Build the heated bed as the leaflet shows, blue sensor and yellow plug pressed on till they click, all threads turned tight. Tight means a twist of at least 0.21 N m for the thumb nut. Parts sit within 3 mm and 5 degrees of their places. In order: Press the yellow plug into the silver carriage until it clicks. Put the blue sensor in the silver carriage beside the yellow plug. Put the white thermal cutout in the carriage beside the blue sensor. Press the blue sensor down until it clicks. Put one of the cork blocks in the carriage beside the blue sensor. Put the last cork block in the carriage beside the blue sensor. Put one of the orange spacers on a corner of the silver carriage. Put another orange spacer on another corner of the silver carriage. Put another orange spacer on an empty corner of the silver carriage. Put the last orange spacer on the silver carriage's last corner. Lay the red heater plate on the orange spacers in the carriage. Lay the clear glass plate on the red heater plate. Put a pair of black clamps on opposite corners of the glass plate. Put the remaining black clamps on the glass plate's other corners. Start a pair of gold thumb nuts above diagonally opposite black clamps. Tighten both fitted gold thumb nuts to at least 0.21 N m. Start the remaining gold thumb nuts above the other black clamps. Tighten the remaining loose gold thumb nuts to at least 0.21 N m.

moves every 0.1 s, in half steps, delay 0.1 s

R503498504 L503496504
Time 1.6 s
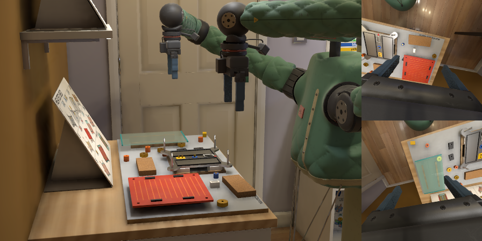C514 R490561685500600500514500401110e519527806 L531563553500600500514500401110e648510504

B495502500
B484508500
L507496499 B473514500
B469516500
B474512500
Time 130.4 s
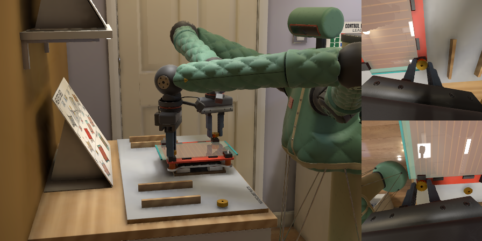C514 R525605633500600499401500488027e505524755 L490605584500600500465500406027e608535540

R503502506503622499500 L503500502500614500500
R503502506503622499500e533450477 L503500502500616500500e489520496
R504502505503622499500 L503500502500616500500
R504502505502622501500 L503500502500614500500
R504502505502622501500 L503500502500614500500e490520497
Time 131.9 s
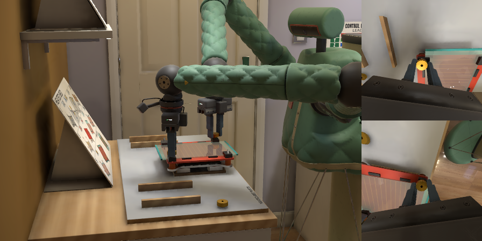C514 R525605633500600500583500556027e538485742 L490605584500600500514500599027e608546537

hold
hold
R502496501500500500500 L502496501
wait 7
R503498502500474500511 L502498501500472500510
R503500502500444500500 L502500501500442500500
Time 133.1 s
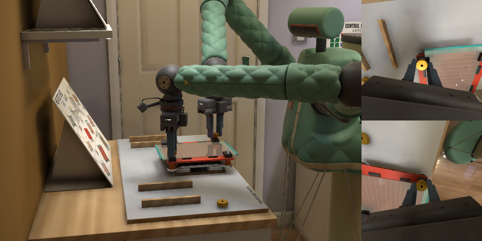C514 R525605633500600500581500558027e537486742 L490605584500600500513500599027e608545537

R503500502498416499500 L502500501500416500500
R503500504498398499500 L502500501500398500500e491496504
R502498505500392500500 L501496503500392500500
R503496504500392500500 L503496504500392500500
R503496502500392500500 L503494504500390500500e491494504
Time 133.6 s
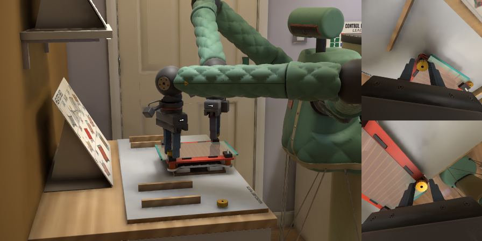C514 R525605633500600500511500599038e521500750 L490606584500600500434500576037e608542538

R502498501500392500500 L503494504500390500500
R502498501500392500500 L502496501500392500500
R501498503500390500500e457566503 L502496501500392500500e490488506
R503496504498392499500 L503496502500392500500
R503496504498392499500 L503496504500390500500e487492507
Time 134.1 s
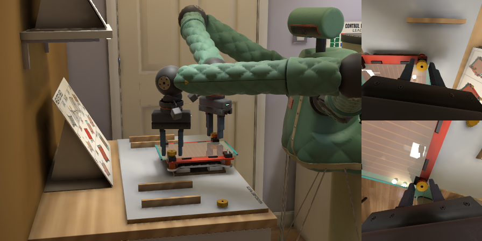C514 R525605633500600500422500562038e510515754 L490605584500600500401500485037e609539539

R503498504500390500500 L501494503500388500500
R501498503500388500500e471562495 L502496501500388500500
R502498501500388500500 L502494501500388500500
R502496501500388500500 L503496504500386500500e486486508
R503496502500384500500 L501496503500384500500
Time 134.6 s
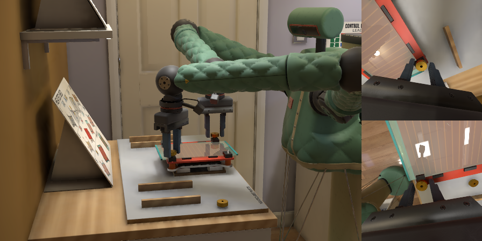C514 R525605633500600500406500465038e502529755 L490605584500600500463500407037e609535540

R503498504500386500500 L502496501501386498500
R503498504500386500500e483552493 L502496501500386500500e487484511
R501496503500384500500 L503496504500384500500
R502496501500384500500 L503494504500384500500
R502496501500386500500e487546490 L501494503500386500500e486480513
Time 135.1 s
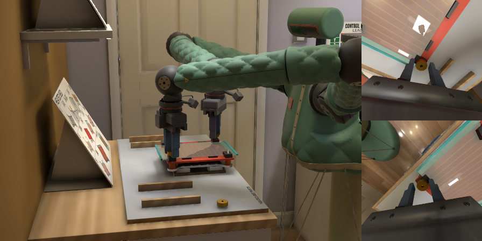C514 R525605633500600500484500401038e498541756 L490605584500600500562500422037e609529543

R503498502501386498500 L502496501500384500500
R503498504500386500500 L502496501500384500500
R501498503500386500500e492542491 L502494501500386500500e485476514
R501496503500386500500 L503496504500386500500
R503496502500384500500 L503496504500384500500
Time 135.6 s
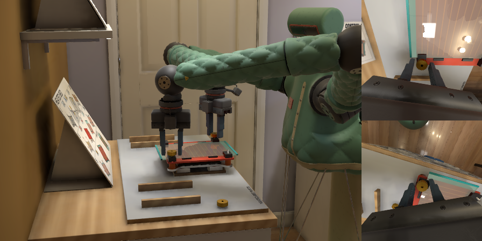C514 R525605633500600500578500438038e495550756 L490605584500600500599500517037e609522546

R503498502500386500500 L501496503500386500500e482472520
R501498503500410500500 L502496501500410500500
R502496501500456500500 L502496501498456499500
hold
hold
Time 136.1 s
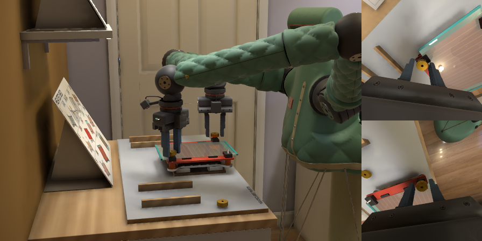C514 R525605633500600500600500506038e494556755 L490605584500600500562500578037e608517549

L503496502
hold
R501498503500502500463 L503496504500500500463
R501498503500508500500 L501496503500508500500
R503498504500520500500 L501496503499522502500
R503496502500556500500e504488493 L502496501499556502500
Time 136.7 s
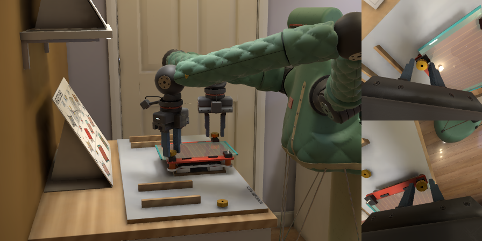C514 R525605633500600500600500501028e494555755 L490605584500600500566500575027e608517549

R503496502500592500500 L502496501500592500500
R503496502500612500500 L502496501500612500500e487544481
R503496504500614500500 L502498501500616500500
R501496503500612500500e508472493 L502498501502614501500
R501496503502612501500 L502498501500612500500
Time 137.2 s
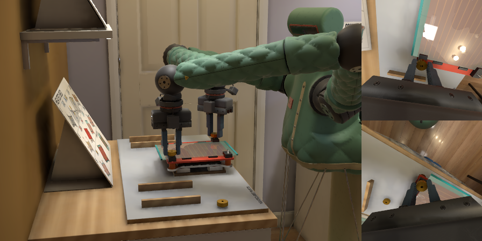C514 R525605633500600500566500425027e496547756 L490605584500600500600500498026e609526544

R501496503502616501500 L502498501500614500500
R500496504501614503500 L502498501500616500500e487530490
R500496504501612503500 L502498501500614500500
R500496504502612501500e513466493 L502498501500614500500
R501496507502612501500 L502498501500612500500
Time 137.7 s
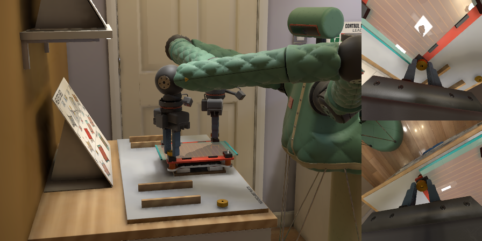C514 R525605632500600500468500405027e499537756 L490605584500600500549500413026e608532542

R501496507502614501500 L502498501500612500500
R501496507502612501500e518462489 L502498501500612500500e488526493
R501498507502612501500 L502498501500614500500
R502498508502614501500 L502498501500614500500
R502498508502614501500e524456486 L502498501500614500500
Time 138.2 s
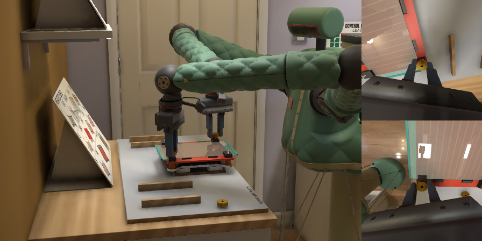C514 R525605632500600499402500479027e504525756 L490605584501600500449500414026e608536540

R503498506503612499500 L502498501500614500500
R503498506503614499500 L502498501500614500500e489522496
R503498506502614501500 L502498501500614500500
R503498506502614501500e536450477 L502498501500614500500
R503498506503614499500 L502498501500614500500
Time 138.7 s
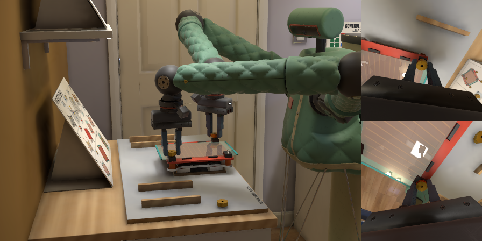C514 R525605633500600499433501574027e512511753 L490605584500600500400500501026e608540539

R503498506503612499500 L502498501500612500500e491522495
R503498506502612501500 L502498501500612500500
R504498505502612501500e552446465 L502498501500614500500
R504498505502614501500 L502498501500614500500
R504498505503612499500 L502498501500612500500
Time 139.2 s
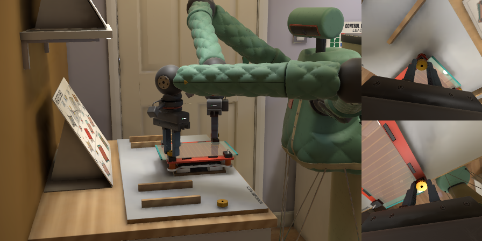C514 R525605633500600499530501595027e526494748 L490605584500600500451500587026e608544538

R504498505503610499500 L502498501500610500500e489516499
R503498506502578501500 L502498501500580500500
R504498505502534501500 L502498501500536500500
L502498501500508500500
hold
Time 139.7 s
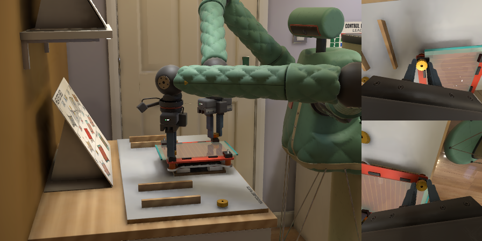C514 R525605633500600499583501556027e536486743 L490605584500600500515500599026e607546537

R501498503500500500500 L502496501
hold
hold
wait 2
R503498504501472498511 L502496501500472500511
R504498505501442498500 L502498501500442500500
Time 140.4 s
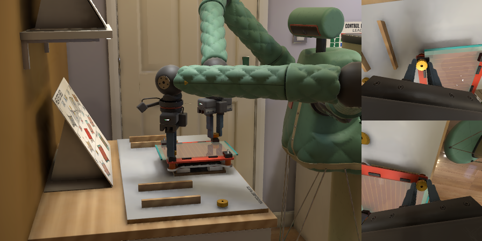C514 R525605633500600499578500562027e535488744 L490605584500600500509500600027e607545537

R504498505500416500500 L502498501500414500500
R504498505500400500500 L503496504500400500500e491496504
R503496504500394500500 L503492504500394500500
R501496503500390500500 L503496502500388500500
R502498501500392500500 L502496501500392500500e490490506
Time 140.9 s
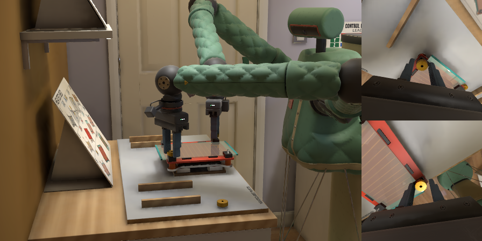C514 R525605633500600500501500600038e520501750 L490605584500600500428500569037e608542538

R503498502500390500500 L502496501500390500500
R503498502500392500500 L502496501500390500500e488494505
R501496503500392500500 L503496504500392500500
R501496503500388500500e462566502 L503496504500388500500
R503498502498386499500 L503496504500386500500
